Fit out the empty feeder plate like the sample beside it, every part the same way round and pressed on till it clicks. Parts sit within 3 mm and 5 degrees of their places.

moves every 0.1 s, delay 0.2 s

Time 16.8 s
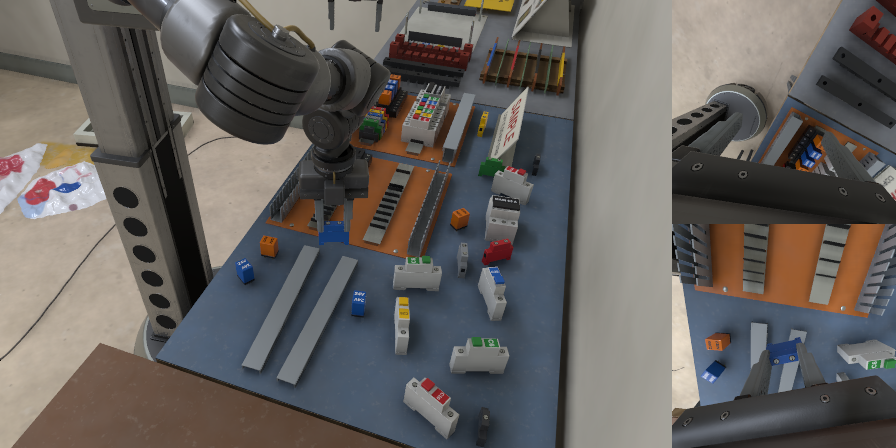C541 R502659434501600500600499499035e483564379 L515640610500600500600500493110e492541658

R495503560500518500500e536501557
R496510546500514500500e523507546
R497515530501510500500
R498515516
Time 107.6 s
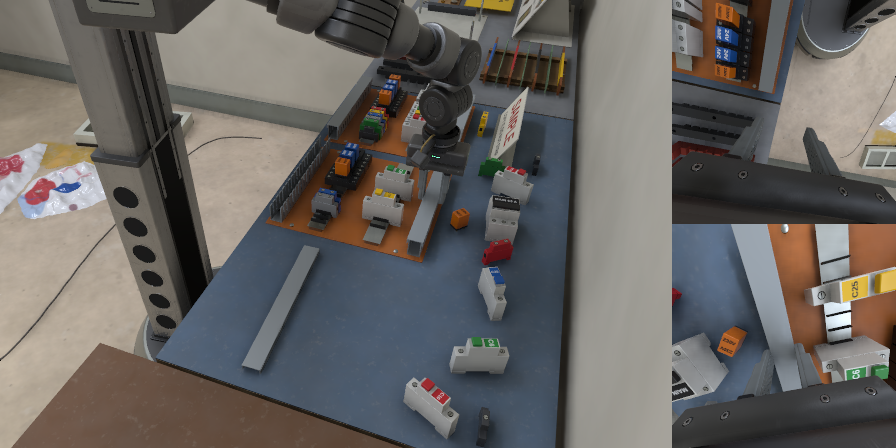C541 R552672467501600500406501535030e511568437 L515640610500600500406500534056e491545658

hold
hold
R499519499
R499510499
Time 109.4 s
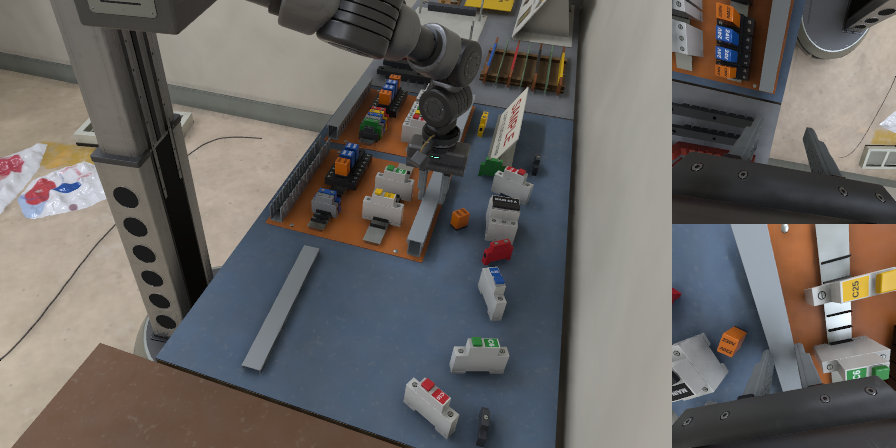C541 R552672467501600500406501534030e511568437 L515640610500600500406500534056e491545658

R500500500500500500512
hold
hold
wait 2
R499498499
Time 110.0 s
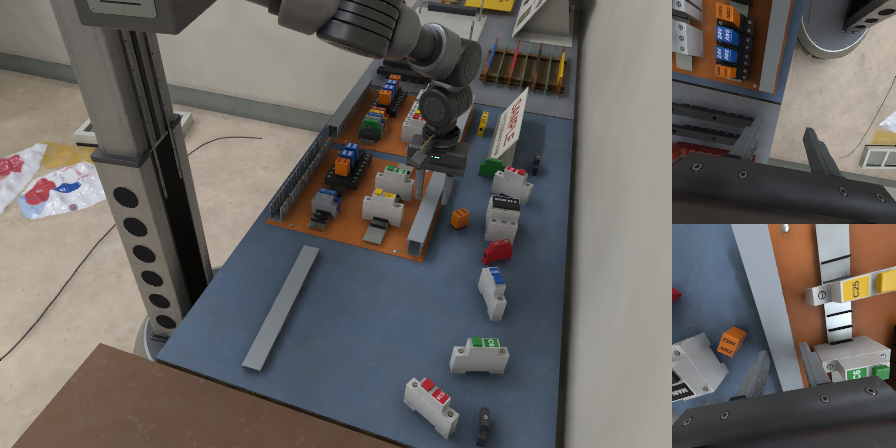C541 R552672467501600500406501534042e511568437 L515640610500600500406500534056e491545658

R498492499500500501500
R498478498
R496467496501500501505
R490467489
R480477482
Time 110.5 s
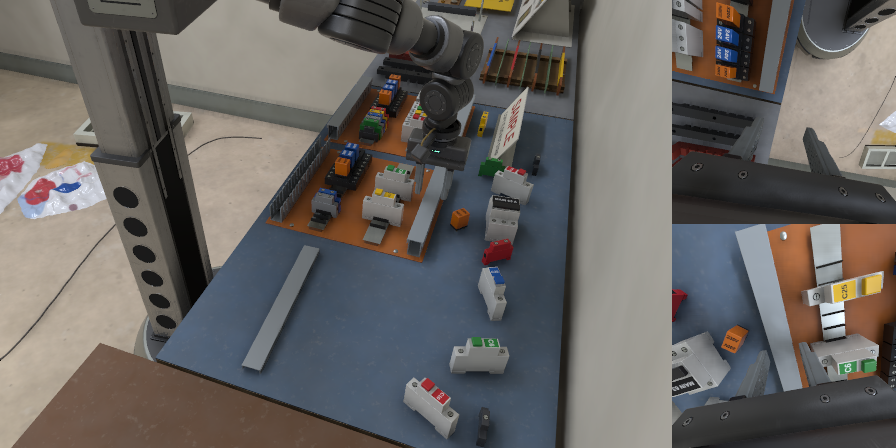C541 R551666467500600500406500534042e511566435 L515640610500600500406500534056e491545658

R468489473500499500500
R459495464
R449498455
R441496448500499501500
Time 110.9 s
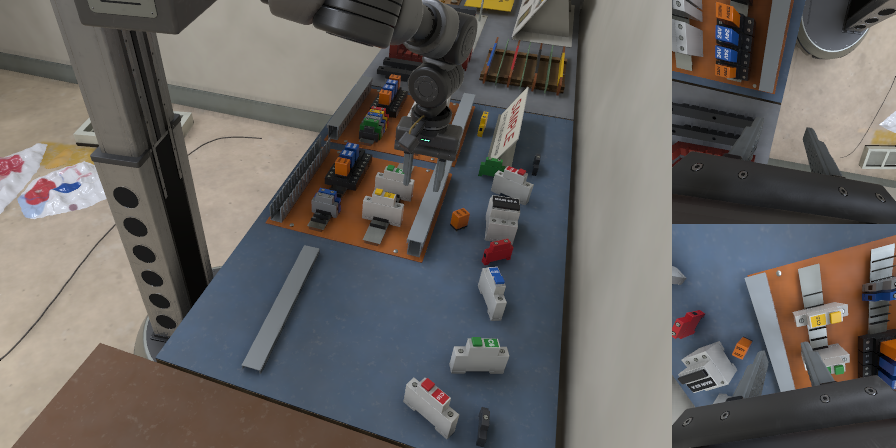C541 R542658459500600500406500534047e510558421 L515640610500600500406500534056e491545658

R436495444
R435493443500498501500
R434492443
R434491444500498501500e444488441
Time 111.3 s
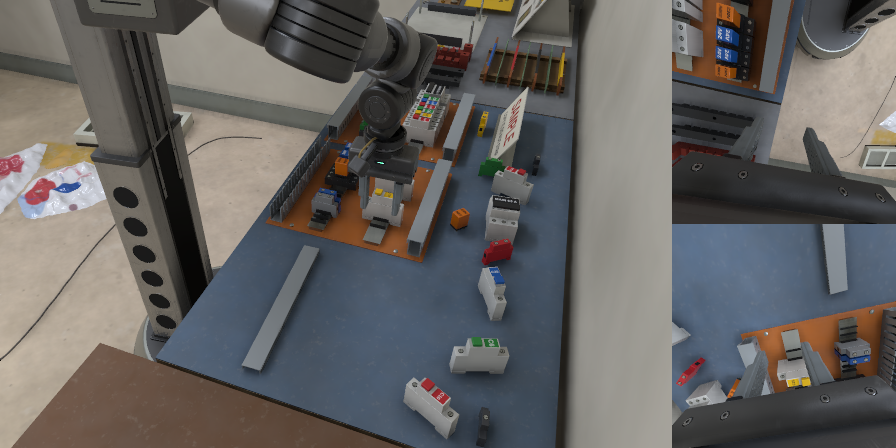C541 R520657438500600500406500533047e499556395 L515640610500600500406500534056e491545658

R439491448e442488449
R445491453e441488455
R454492461
R464493469500499500500
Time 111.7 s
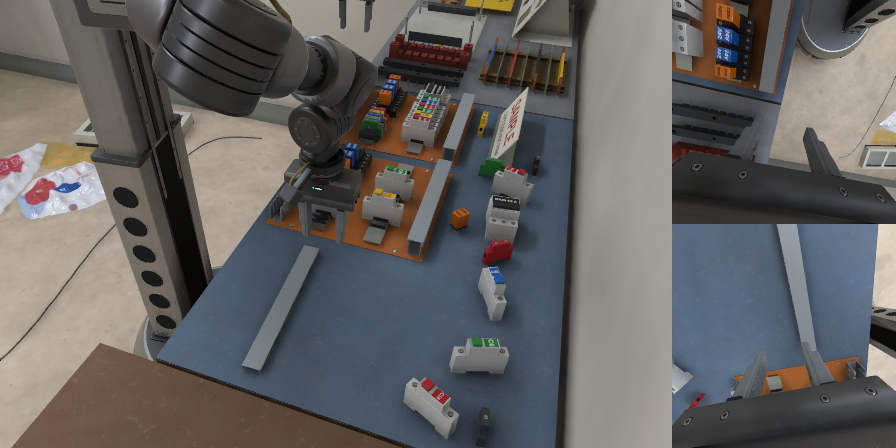C541 R495653417500600500405500531047e477552371 L515640610500600500406500534056e491545658

R477495480
R487497489
R495499495
R498499497
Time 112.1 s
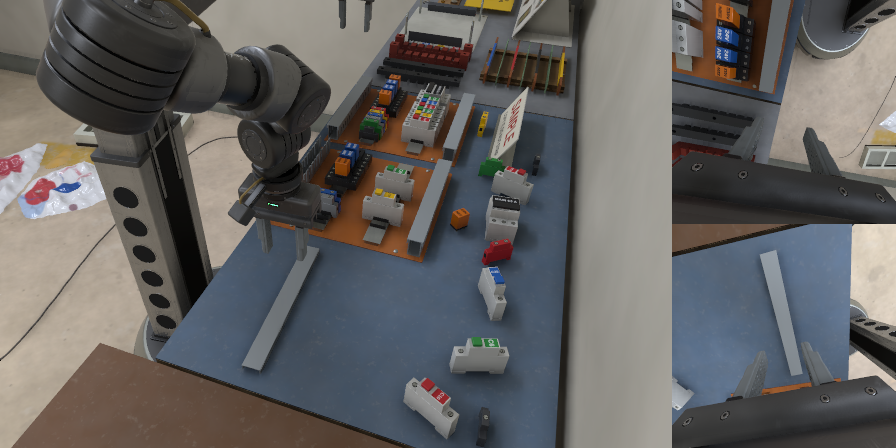C541 R482650405500600501405500530047e458549360 L515640610500600500406500534056e491545658

hold
hold
hold
hold
hold
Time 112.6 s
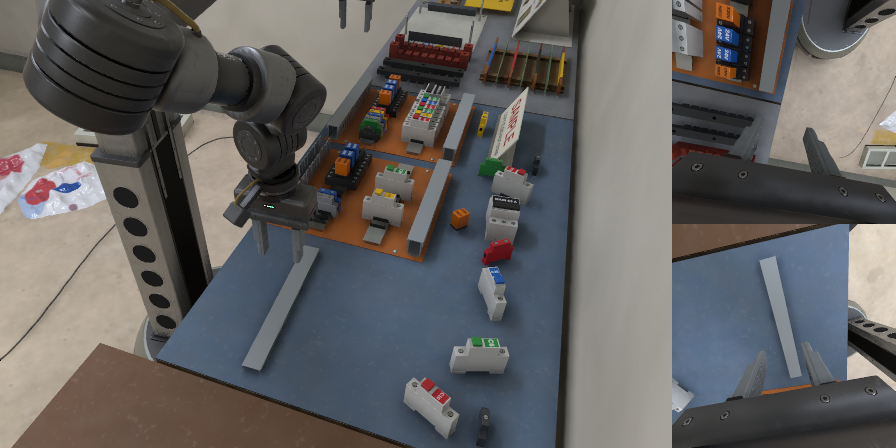C541 R481650404500600500405500530047e456549359 L515640610500600500406500534056e491545658

R500500501
hold
R500500501
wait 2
R500501500
R500506500
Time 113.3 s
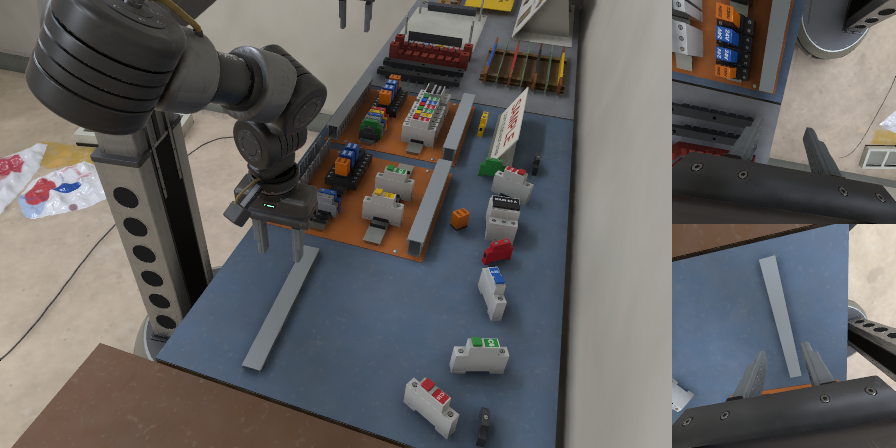C541 R482650405500600500405500530047e456549359 L515640610500600500406500534056e491545658

R499514500
R499532500
R499548500
R500559500e511534511
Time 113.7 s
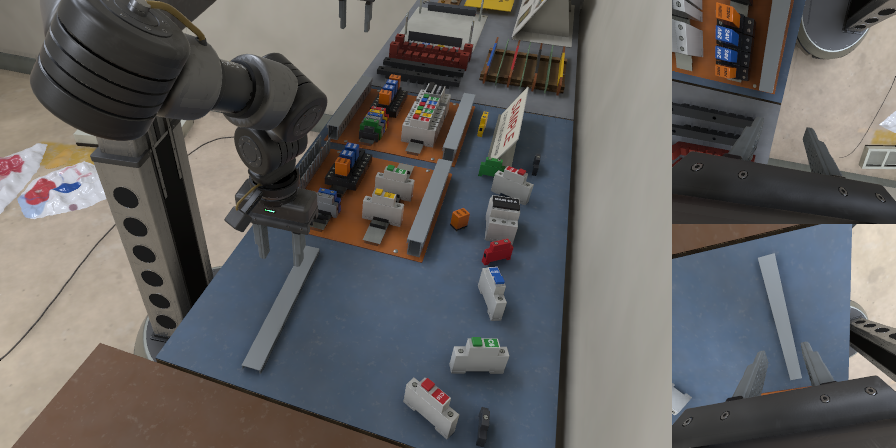C541 R481654405500600500405500530047e456550359 L515640610500600500406500534056e491545658

R500557500
R500542500
R500525500500500500471
R500510500
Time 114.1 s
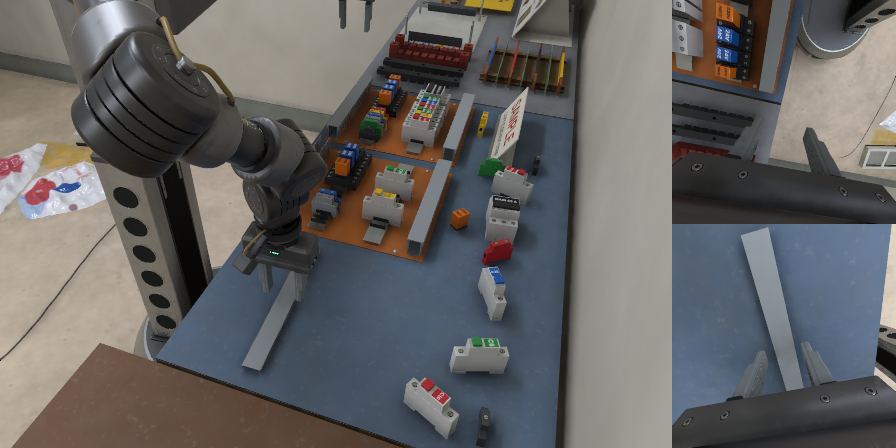C541 R481676405499600500405499530047e460562363 L515640610500600500406500534056e491545658

hold
hold
hold
R500498500
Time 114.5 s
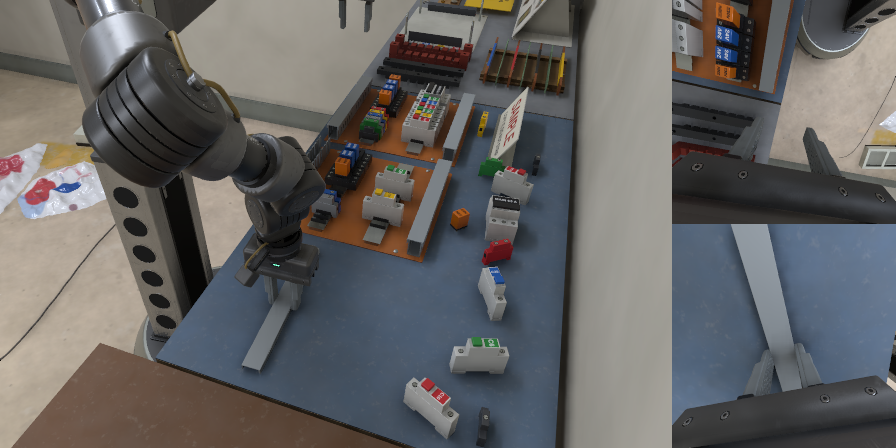C541 R481680405499600500405499530030e461567365 L515640610500600500406500534056e491545658

R501493501
R501478507
R501464515
R501462527
R502470540500501500500
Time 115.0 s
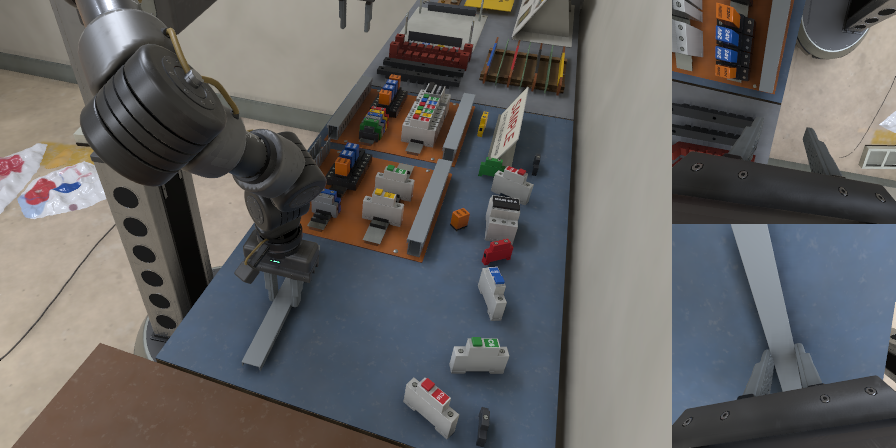C541 R481676406500600500405500530030e461565364 L515640610500600500406500534056e491545658

R503484556e549504532
R504494568
R504500578499501501500
R504500585
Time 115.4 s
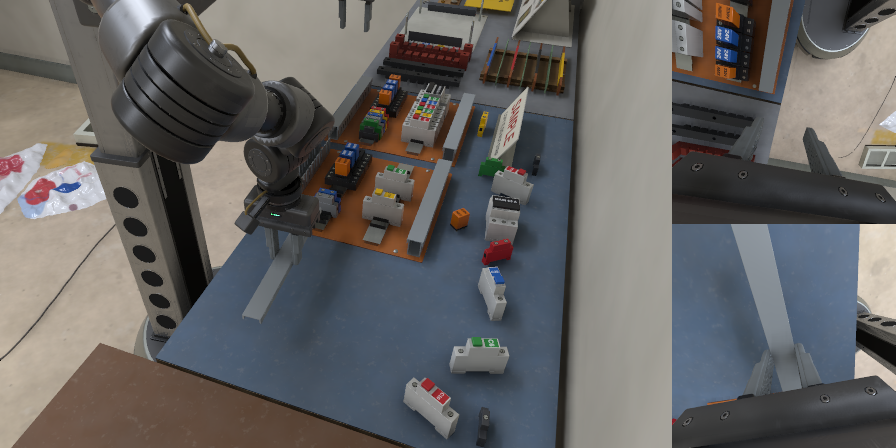C541 R482664420500600500405500531030e471562369 L515640610500600500406500534056e491545658

R505500588500502500500e562519589
R504500586e550514591
R503502581e537512588
R503503574500501500500
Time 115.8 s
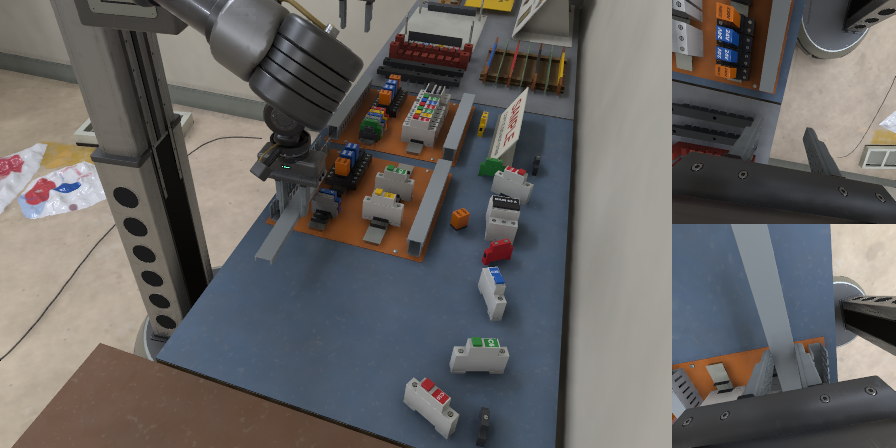C541 R484664452500600500405500532030e497569398 L516640610500600500406500534056e491545658

R502504561e516506567
R502504549501501500500e511497557
R501503532e507494537
R501501518
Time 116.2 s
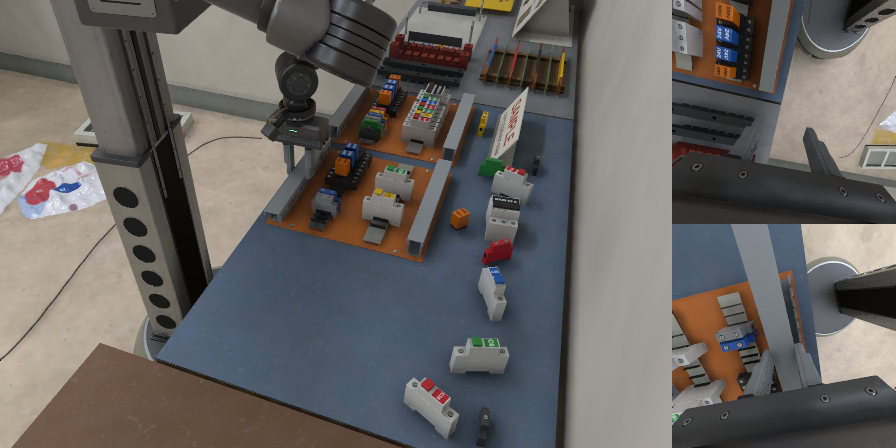C541 R485665482499600499406500533030e508573431 L515640610500600500406500534056e491545658

R501501507
R501501503
R500500501
hold
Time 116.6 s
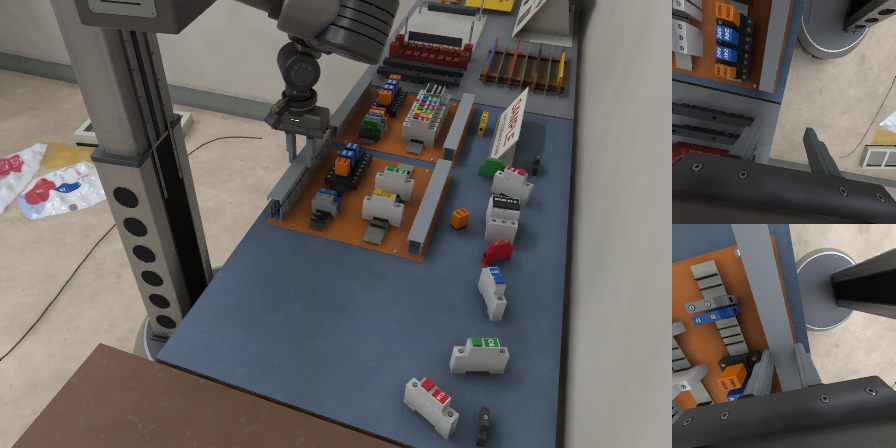C541 R485666491499600500406499534030e510572441 L515640610500600500406500534056e491545658

hold
hold
hold
R500503499
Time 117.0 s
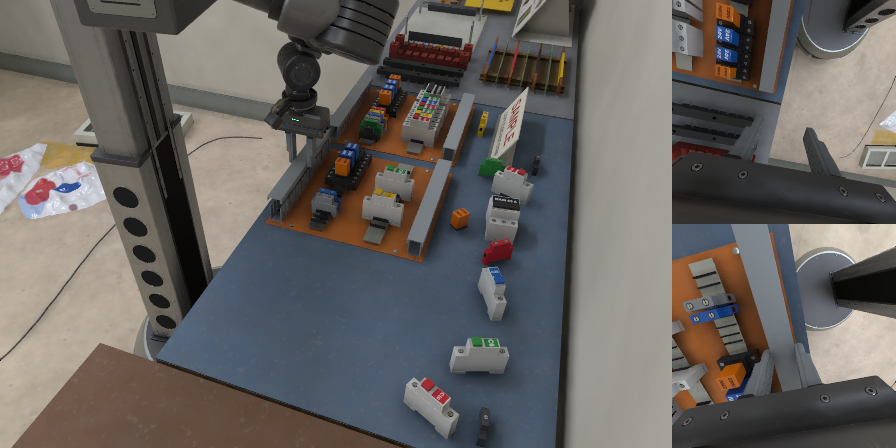C541 R485666491499600500406499534030e510572441 L515640610500600500406500534056e491545658

R500506499499500499500
R500508500
R500508500
R499509500
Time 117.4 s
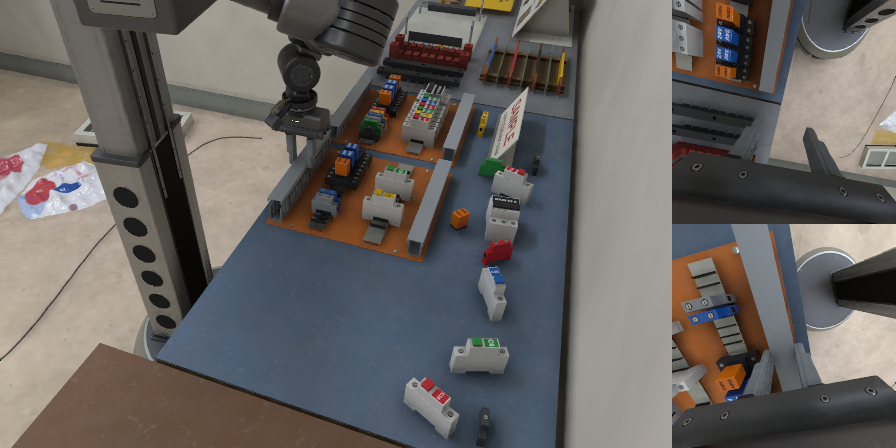C541 R485668491500600500406500534030e509573442 L515640610500600500406500534056e491545658

R500510500
R500512500
R500514500
R500517499
